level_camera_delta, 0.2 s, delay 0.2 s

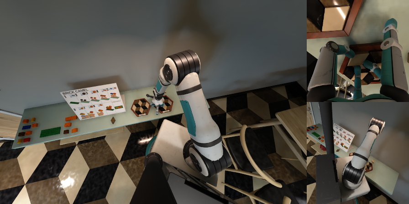R 42 908 385, 0 100 0, 97 0 25, 32, tips 0 -26 133, 97 -31 142, 13 18 134, -14 18 133, -89 -29 145. Base. Camera 937, 0 91 41, 100 0 0

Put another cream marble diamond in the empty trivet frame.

R501500500500500500502t500499500i501500500m500501500r500501500l500500500
